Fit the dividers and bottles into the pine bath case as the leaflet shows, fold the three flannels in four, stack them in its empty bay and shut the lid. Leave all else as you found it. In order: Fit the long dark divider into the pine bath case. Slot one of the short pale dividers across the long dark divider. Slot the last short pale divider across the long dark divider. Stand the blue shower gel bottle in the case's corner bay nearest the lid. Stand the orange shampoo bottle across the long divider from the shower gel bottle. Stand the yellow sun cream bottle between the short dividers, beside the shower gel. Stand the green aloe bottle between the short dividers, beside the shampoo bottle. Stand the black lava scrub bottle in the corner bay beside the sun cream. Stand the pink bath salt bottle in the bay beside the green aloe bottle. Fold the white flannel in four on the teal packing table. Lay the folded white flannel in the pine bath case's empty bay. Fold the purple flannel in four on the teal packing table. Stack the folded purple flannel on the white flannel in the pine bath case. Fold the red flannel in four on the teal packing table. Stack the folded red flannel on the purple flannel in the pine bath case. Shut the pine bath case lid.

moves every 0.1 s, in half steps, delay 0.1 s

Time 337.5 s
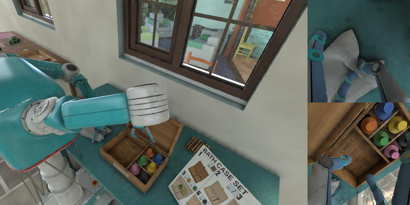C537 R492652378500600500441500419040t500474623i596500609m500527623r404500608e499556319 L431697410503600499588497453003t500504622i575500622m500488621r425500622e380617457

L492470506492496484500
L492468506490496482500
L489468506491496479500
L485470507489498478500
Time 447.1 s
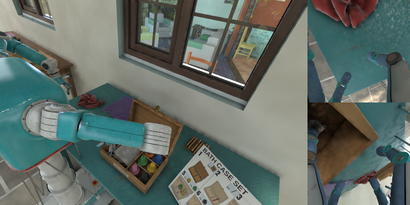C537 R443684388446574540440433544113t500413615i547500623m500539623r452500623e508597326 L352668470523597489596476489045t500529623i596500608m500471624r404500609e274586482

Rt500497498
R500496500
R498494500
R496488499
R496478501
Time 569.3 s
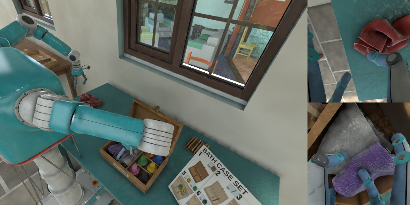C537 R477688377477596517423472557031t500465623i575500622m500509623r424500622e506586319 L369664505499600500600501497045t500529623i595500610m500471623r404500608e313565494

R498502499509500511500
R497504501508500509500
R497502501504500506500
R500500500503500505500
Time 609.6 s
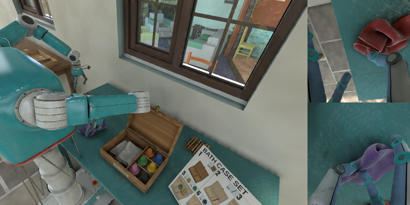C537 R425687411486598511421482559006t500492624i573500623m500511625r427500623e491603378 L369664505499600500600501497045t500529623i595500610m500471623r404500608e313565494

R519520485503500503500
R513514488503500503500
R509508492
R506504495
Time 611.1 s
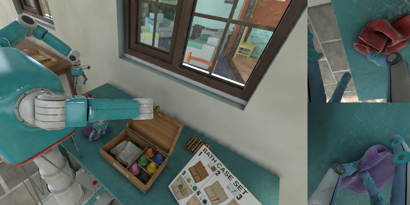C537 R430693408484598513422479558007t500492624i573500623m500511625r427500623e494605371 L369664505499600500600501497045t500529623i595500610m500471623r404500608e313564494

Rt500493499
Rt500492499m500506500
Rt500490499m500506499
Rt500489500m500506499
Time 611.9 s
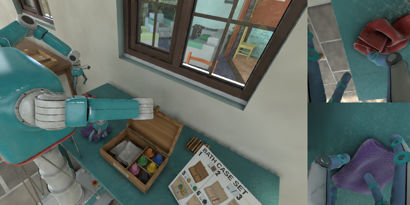C537 R430693408484598513422479558042t500470623i573500623m500524623r427500623e494605371 L369664505499600500600501497045t500529623i595500610m500471623r404500608e313564494

Rm500506500
hold
hold
R500494497
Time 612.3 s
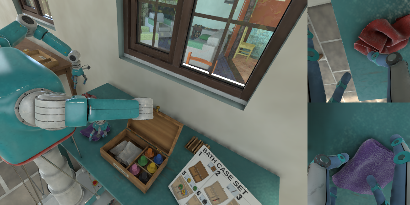C537 R430693408484598513422479558049t500469623i573500623m500530623r427500623e494605371 L369664505499600500600501497045t500529623i595500610m500471623r404500608e313564494

R502488496499500499500m500501500
R504478496497500497500
R506470495496500496500
R512460492493500493500
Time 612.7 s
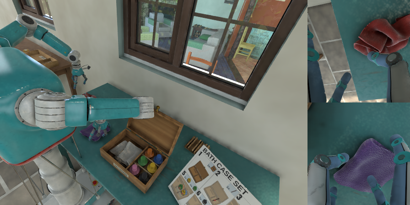C537 R430690407485598512421481559050t500469623i573500623m500531623r427500623e495603371 L369664505499600500600501497045t500529623i595500610m500471623r404500608e313565494

R513452488492498491500
R519448485492498488500
R523448484492500488500
R526450482492500491500
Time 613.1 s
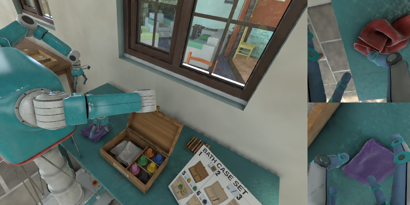C537 R434680404492600506420490559050t500469623i573500623m500531623r427500623e496595373 L369664505499600500600501497045t500529623i595500610m500471623r404500608e313564494

R529452479493500493500
R532460476493500493500
R537468475496500493500e515460475
R540478472497500494500e519464467
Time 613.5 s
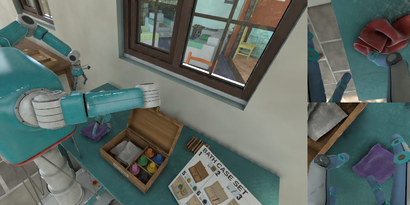C537 R441671400498600501420498559050t500469623i573500623m500531623r427500623e499586370 L369664505499600500600501497045t500529623i595500610m500471623r404500608e313565494

R545484470
R548492467
R549494464
R549498464
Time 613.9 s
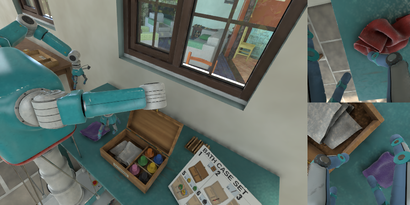C537 R451669394499600501420499559050t500469623i573500623m500531623r427500623e503579360 L369664505499600500600501497045t500529623i595500610m500471623r404500608e313565494

R550498466
R548498467
R544498468
R535498474
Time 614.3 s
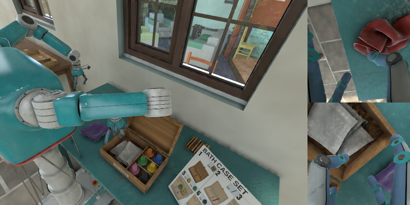C537 R462669386499600500420499559050t500469623i573500623m500531623r427500623e507576347 L369664505499600500600501497045t500529623i595500610m500471623r404500608e313564494

R528496480
R519498485
R510498491
R504498496
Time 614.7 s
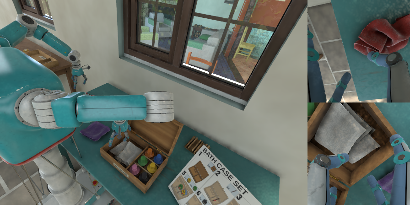C537 R467669383499600500420499559050t500469623i573500623m500531623r427500623e507574338 L369664505499600500600501497045t500529623i595500610m500471623r404500608e313564494

hold
hold
hold
E491498
E467492
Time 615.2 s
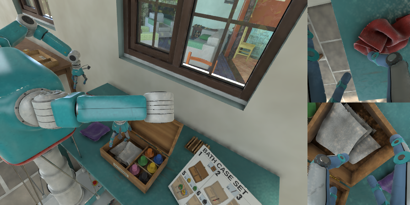C537 R468669382499600500420499559050t500469623i573500623m500531623r427500623e508573338 L369664505499600500600501497045t500529623i595500610m500471623r404500608e313564494

E436485
E410479
E401477
E414480
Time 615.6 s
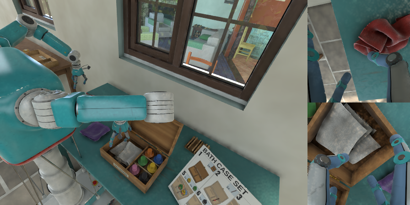C537 R468669382499600500420499559050t500469623i573500623m500531623r427500623e507573338 L369664505499600500600501497045t500529623i595500610m500471623r404500608e313564494

E443487
hold
hold
hold
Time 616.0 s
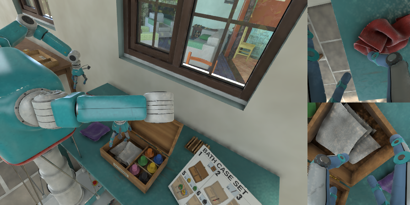C537 R468669382499600500420499559050t500469623i573500623m500531623r427500623e507573338 L369664505499600500600501497045t500529623i595500610m500471623r404500608e313564494

hold
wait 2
Rt500509500m500508500
Rt500507503
Rt500507503
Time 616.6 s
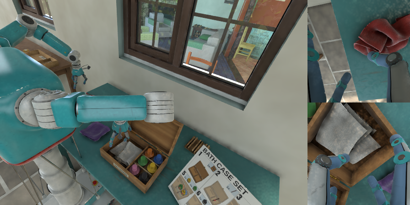C537 R468669382499600500420499559049t500472623i573500623m500534623r427500623e507573338 L369664505499600500600501497045t500529623i595500610m500471623r404500608e313564494

Rt500509501
Rt500513498
Rt500513497m500501500
hold
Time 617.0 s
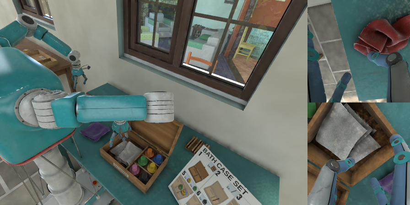C537 R468669382499600500420499559042t500484625i573500623m500539623r427500623e507573338 L369664505499600500600501497045t500529623i595500610m500471623r404500608e313564494

hold
hold
R501502496499500497500
R506508496
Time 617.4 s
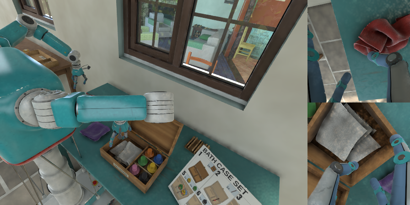C537 R468669382500600500420499559036t500490623i573500623m500539623r427500623e507573338 L369664505499600500600501497045t500529623i595500610m500471623r404500608e313564494

R511518493497500497500
R514526490496500494500
R519538487492500491500e499520523
R523548487493500489500
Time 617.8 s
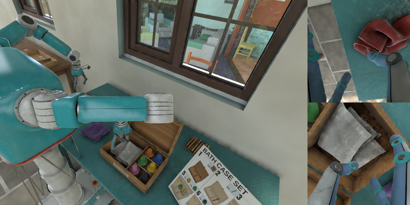C537 R471674381503600497420504559036t500490623i573500623m500539623r427500623e508576339 L369664505499600500600501497045t500529623i595500610m500471623r404500608e313564494

R523554488495500490500
R519554487496500492500
R511548491497500495500
R506536494
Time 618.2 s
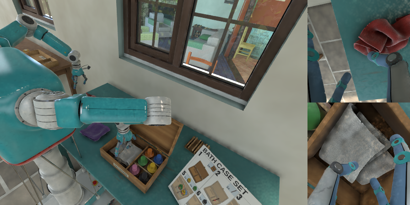C537 R475686378509599493420512559036t500490623i573500623m500539623r427500623e507582343 L369664505499600500600501497045t500529623i595500610m500471623r404500608e313564494

R504524495
R501514496
hold
hold
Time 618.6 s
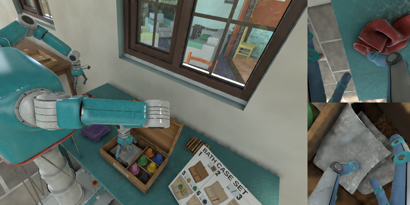C537 R476691378510599493420512559036t500490623i573500623m500539623r427500623e507587344 L369664505499600500600501497045t500529623i595500610m500471623r404500608e313564494

hold
R500500500
R500504500
R499506497
R499506497
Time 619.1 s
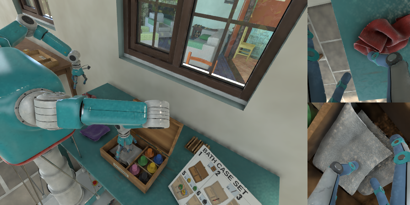C537 R476692378510599493420512559036t500490623i573500623m500539623r427500623e507588344 L369664505499600500600501497045t500529623i595500610m500471623r404500608e313564494

R498506499498500499500
R500508500
R500508500
R499506497
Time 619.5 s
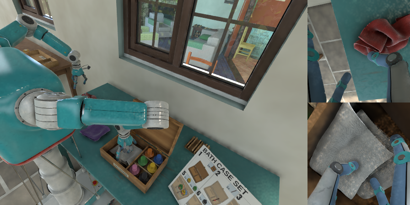C537 R476694378510599492420513559036t500490623i573500623m500539623r427500623e507589345 L369664505499600500600501497045t500529623i595500610m500471623r404500608e313564494

R499504497
hold
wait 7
Rt500505499m500491500
R500498500m500495502
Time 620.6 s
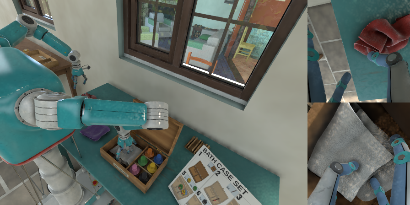C537 R476695378510599492420513559036t500490623i573500623m500539623r427500623e507590345 L369664505499600500600501497045t500529623i595500610m500471623r404500608e313565494

Rm500495502
Rm500495502
hold
Rm500495502
Rm500495501
